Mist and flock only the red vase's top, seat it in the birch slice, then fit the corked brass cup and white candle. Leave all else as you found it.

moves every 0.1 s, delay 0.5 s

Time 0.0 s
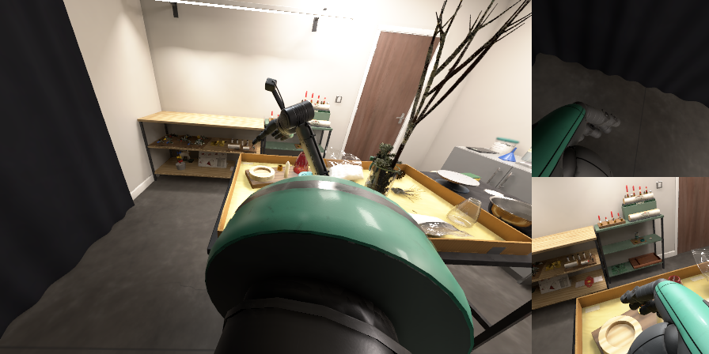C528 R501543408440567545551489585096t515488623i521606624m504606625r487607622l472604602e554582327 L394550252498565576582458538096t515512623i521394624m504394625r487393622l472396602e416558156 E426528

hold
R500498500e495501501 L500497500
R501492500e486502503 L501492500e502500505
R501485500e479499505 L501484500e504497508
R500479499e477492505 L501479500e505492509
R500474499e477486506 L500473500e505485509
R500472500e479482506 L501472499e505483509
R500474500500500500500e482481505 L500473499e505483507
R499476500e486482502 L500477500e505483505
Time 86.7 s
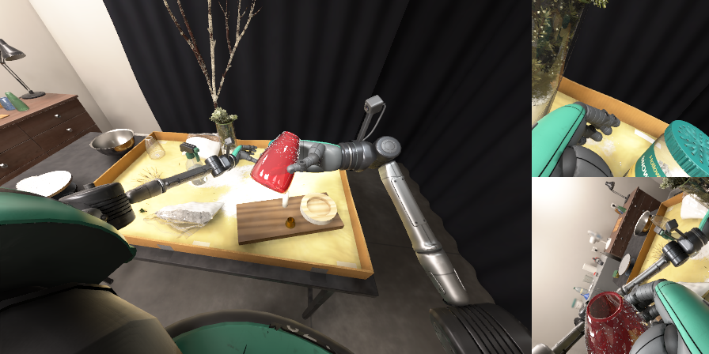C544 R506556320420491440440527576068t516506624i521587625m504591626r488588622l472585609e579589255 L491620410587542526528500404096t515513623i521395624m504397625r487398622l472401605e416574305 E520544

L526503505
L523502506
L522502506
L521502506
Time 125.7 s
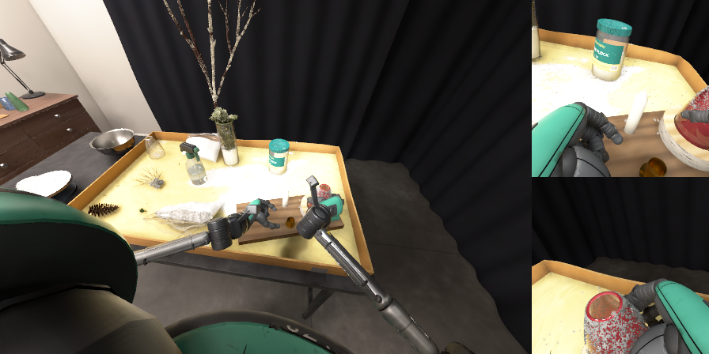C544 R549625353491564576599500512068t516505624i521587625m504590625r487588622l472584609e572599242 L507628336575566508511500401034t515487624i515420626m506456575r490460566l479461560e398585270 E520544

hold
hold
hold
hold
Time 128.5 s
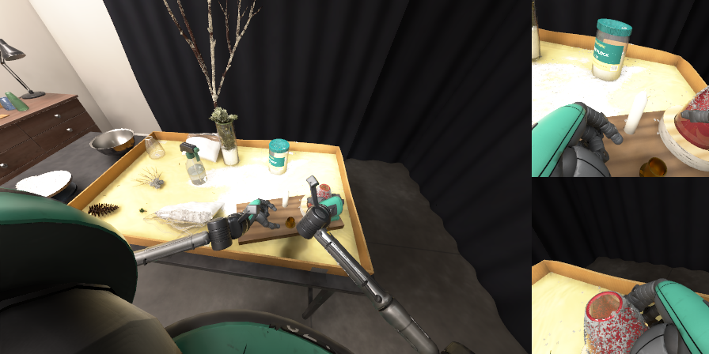C544 R549625353491564576599500512068t516505624i521587625m504590625r487588622l472584609e572599242 L507628336575566508511500401034t515487624i515420626m506456575r490460566l479461560e398585270 E520544

Rt500499500m500501500r500501500l500501500 L526516501
Rt500499500i500502500m500502500r500502500l500503500 L522514501500499500500
Rt500499500i500502500m500502500r500503500l501501500 L517511501t500496500i500503500
Rt500496500i500505500m500504500r500505500l500505499 L509506501t500494500i500505500
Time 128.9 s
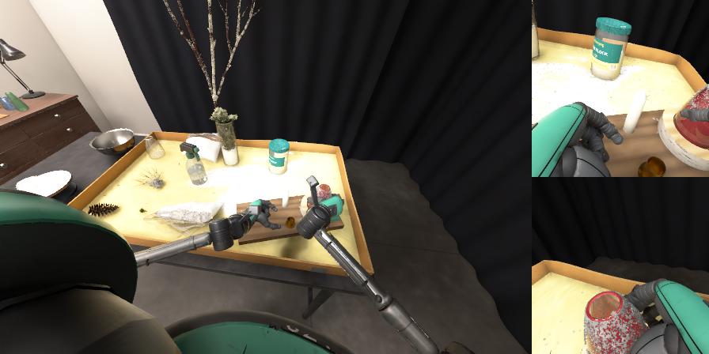C544 R549625353491564576599499512069t516505624i521587625m504591625r487588622l472584609e572599242 L509630336575566508511500401034t515487624i515420626m506456575r490460566l479461560e399586270 E520544

Rt499489500i500510500m500509500r500509500l500513496 Li500505500
Rt499487499i500511500m500512500r500513500l499516494 Lt500496500i500506500
Rt500490499i500509500r500509500l500513494 Lt500496500i500506500
Rt500495499i500506499r500507500 Li500506500
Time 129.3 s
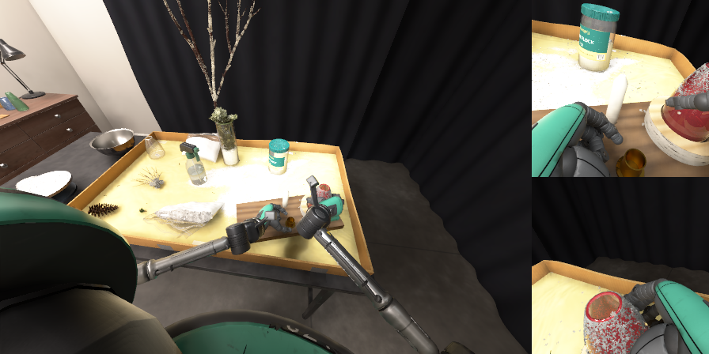C544 R549625353491564576599500512074t516503624i521590625m504593625r487591622l472586609e572599242 L519636336575566509512500401033t515486624i515420626m506456575r490460566l479461560e410595269 E520544

Lt500496500i500506500
Rm500501500 Lt500496500i500506500
Lt500496500i500506500
Lt500496500i500506500
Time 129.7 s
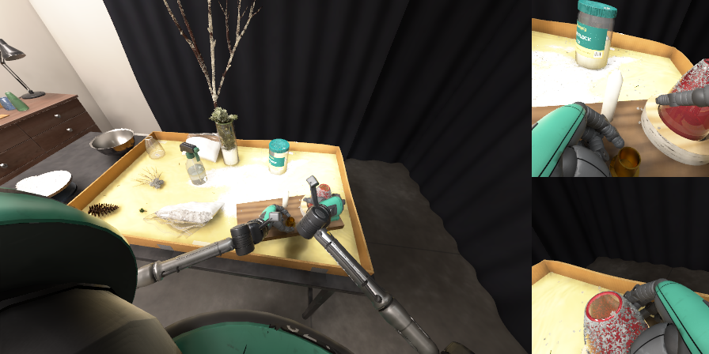C544 R549625353491564576599500512096t515491624i521601625m504604626r487602622l472600605e572599242 L520637336575566509512500401024t515480624i515426626m506456575r490460566l479461560e411596269 E520544

Lt500496500i500501499
Lt500496500
Lt501489497i502516495m500500498r500500498l500500499
Lt502477492i505528490m500500497r500500497l501500497
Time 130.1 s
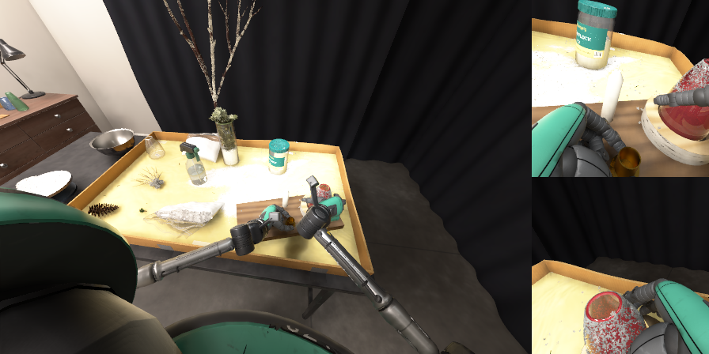C544 R549625353491564576599500512096t515487623i521605624m504606625r487607622l472605602e572599242 L520637336575566509512500401016t515476624i516433626m506456575r490460566l479461560e411595269 E520544

Lt503467486i506537483m500500497r500500497
Lt504466486i500534483m500500497r500500497l501499497
R500499498 Lt507465485i494530484m500500497r500500497
R501498491 Lm500500497r500500497l500500498
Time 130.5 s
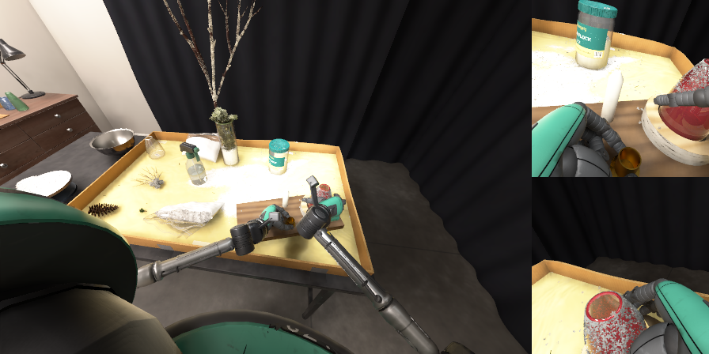C544 R549625353491564576599500512096t515487623i521605624m504606626r487607622l472605602e572599242 L520637336575566509512500401013t515473625i515434625m506456575r490460566l479461560e411595269 E520544

R502497483 Lt509466486m500500497r500500497l500500498
R503496476
R504494472 L500500498t506466485m500500497r500499497l500499498
R506488470500499500500
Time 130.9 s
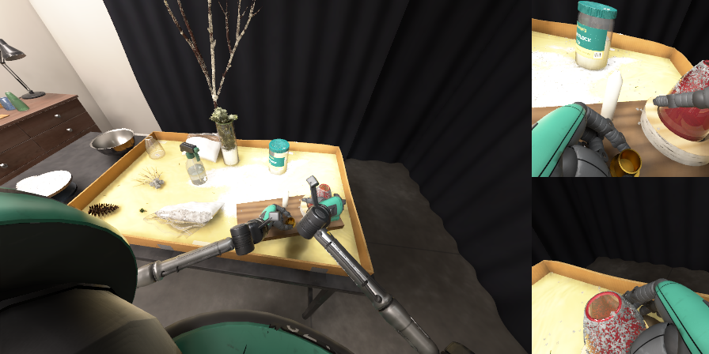C544 R549625353491564576599500512096t515487623i521605624m504606626r487607622l472605602e572599242 L520637337575565509512500401010t512472624i518439625m506456571r490460562l479461556e411595270 E520544

R508482470501496501500e524496475 Li506532484m500500497l500499498
R516479478503488501500e539488472 Lm500500497r499499499
R523477489505479502500e552477470
R528478496505473502500e558467470
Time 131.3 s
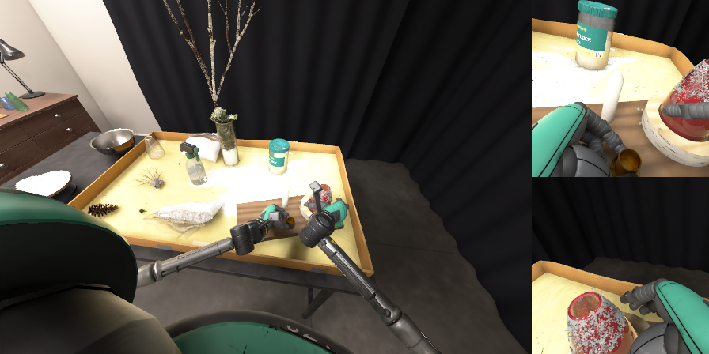C544 R550624346491564576599500512096t515487623i521605624m504606626r487607622l472605602e574600237 L520637337575566509512500401011t516473624i516438625m506456567r490460559l479460554e411595269 E520544

R528479498506472502500e556459471 Lm500499499r500499499l500499499
R527484499506472502500e550454474
R526488500506472503500
R526493500506473503500
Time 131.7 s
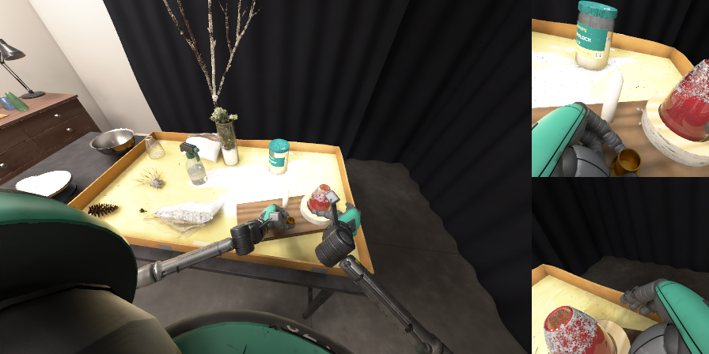C544 R554617336482562576597500522096t515487623i521605624m504606626r487607622l472605602e584599227 L520637337575565509512500401010t516472624i515438625m506456563r490459557l478459552e412596269 E520544

R525496500505475503500
R520498500504481502500
R514498501503488501500
R507500500502494501500
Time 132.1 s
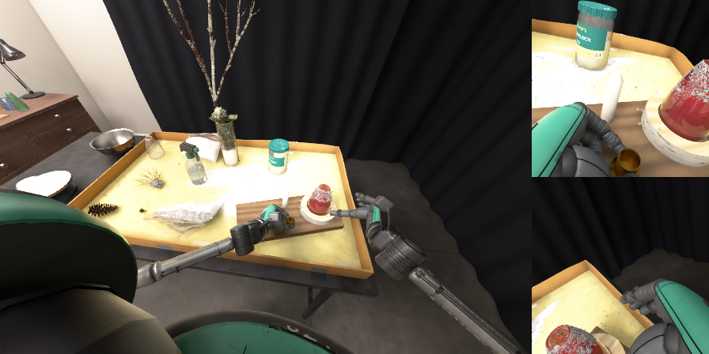C544 R563610335453556568582500557096t515487623i521605624m504606625r487607622l472605602e605584215 L520637337575566509512500401011t516472624i515438625m506455562r490458556l478458551e411596269 E520544

hold
hold
hold
hold
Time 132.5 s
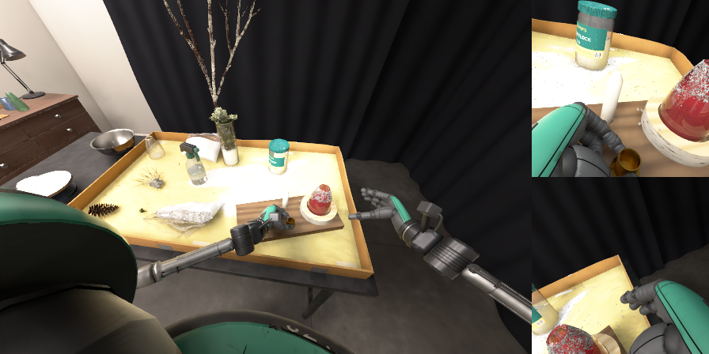C544 R571608334432550554561498579096t515487623i521605624m504606625r487607622l472605602e616568211 L520637336575566509512500401011t516473624i515438625m506455562r490458556l478458551e411596269 E520544

hold
R500500501
hold
hold
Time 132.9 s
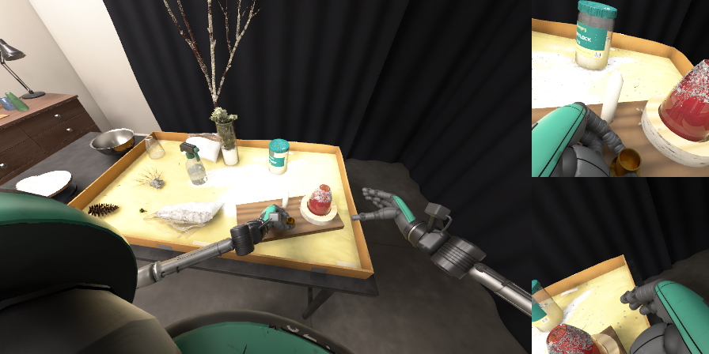C544 R572608334430549552558497581096t515487623i521605624m504606625r487607622l472605602e618566212 L520637336575566509512500401011t516473624i515438625m506455562r490458556l478458551e411596269 E520544

hold
hold
hold
Lt503466485r500499499
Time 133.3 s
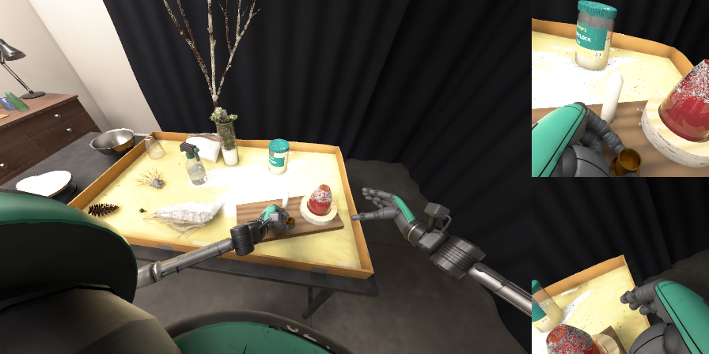C544 R572608334430549552558497581096t515487623i521605624m504606625r487607622l472605602e618566212 L520637336575566509512500401011t517473624i515438625m506455562r490458556l478458551e411596269 E520544

hold
hold
hold
hold
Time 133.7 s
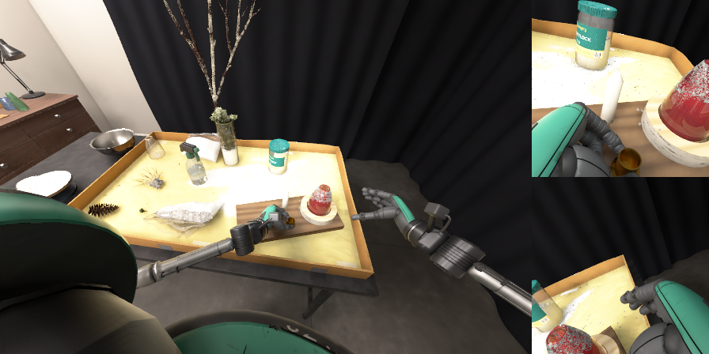C544 R572608334430549552558497581096t515487623i521605624m504606625r487607622l472605602e618566212 L520637336575566509512500401011t517473624i515438625m506455562r490458556l478458551e411596269 E520544

hold
L500491500
L500482500e494494508
L502475501500501500500
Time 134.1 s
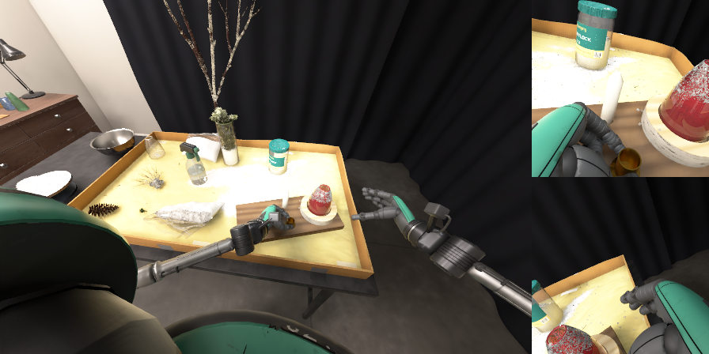C544 R572608334430549552558497581096t515487623i521605624m504606625r487607622l472605602e618566212 L520637336575566509512500401011t517473624i515438625m506455562r490457555l478458551e411596269 E520544

L503473503
L507465507500503500500
L513456512501505499500
L517449515501507499500e504488534
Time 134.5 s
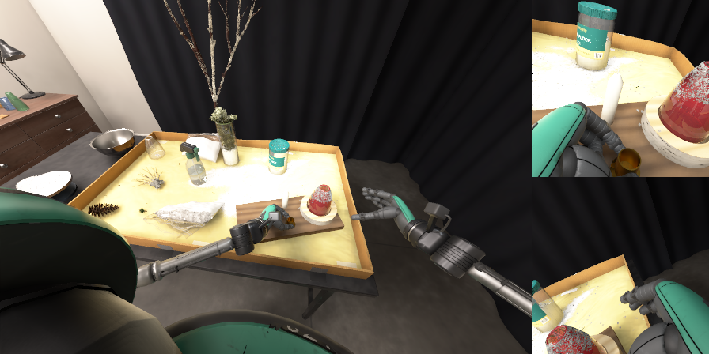C544 R572608334430549552558497581096t515487623i521605624m504606625r487607622l472605602e618566212 L520634336575566509512500401011t516473624i515438625m506455562r490457555l478458551e410595270 E520544

L518446516501507499500e507486537
L518444517500507500500e510485537
L518448517500508500500e514485535
L520467521500509500500e517487531
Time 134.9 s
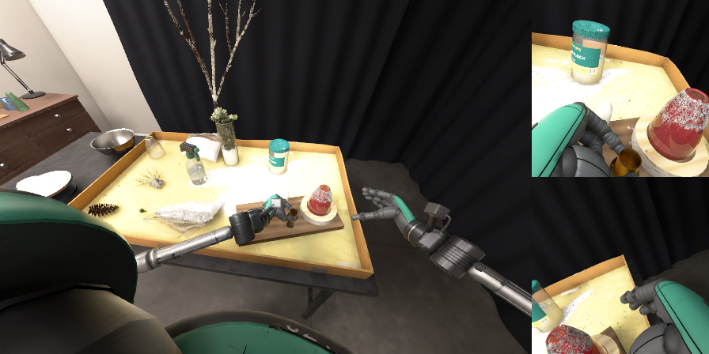C544 R572608334430549552558497581096t515487623i521605624m504606625r487607622l472605602e618566212 L523620339575565507508501400011t516473624i515438625m506455562r490457555l478458551e410592278 E520544

L522489524499510500500e519490526
L519504523499509500500t502466485e517493519
L514509518499507500500e512495512
L507508509e507499506
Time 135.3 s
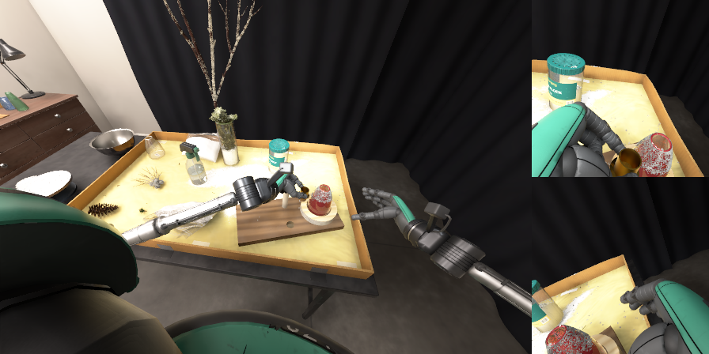C544 R572608334430549552558497581096t515487623i521605624m504606625r487607622l472605602e618566212 L529601344576565500500501400011t516473624i515438625m506455562r490457555l478458551e412588288 E520544

hold
hold
hold
hold
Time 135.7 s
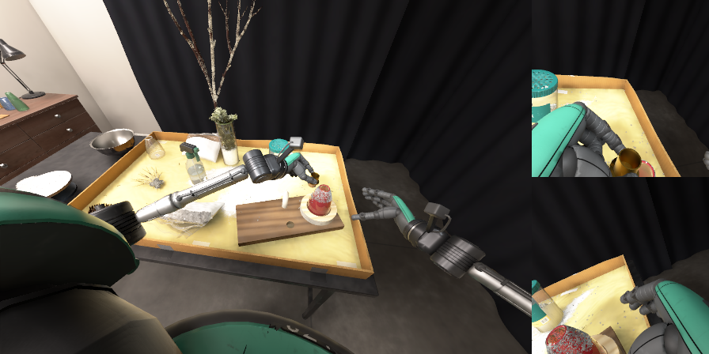C544 R572608334430549552558497581096t515487623i521605624m504606625r487607622l472605602e618566212 L537597352575565490487500401011t516473624i515438625m506455562r490457555l478458551e419583299 E520544

hold
L500501501
hold
L499501500
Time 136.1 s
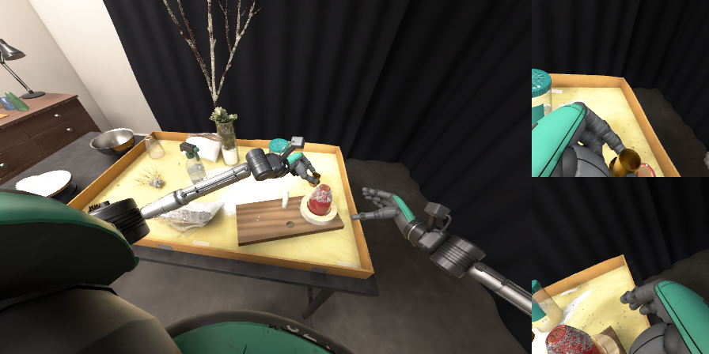C544 R572608334430549552558497581096t515487623i521605624m504606625r487607622l472605602e618566212 L538598354575565488485500401011t515473624i515438625m506455562r490457555l478458551e421583301 E520544

hold
hold
hold
hold
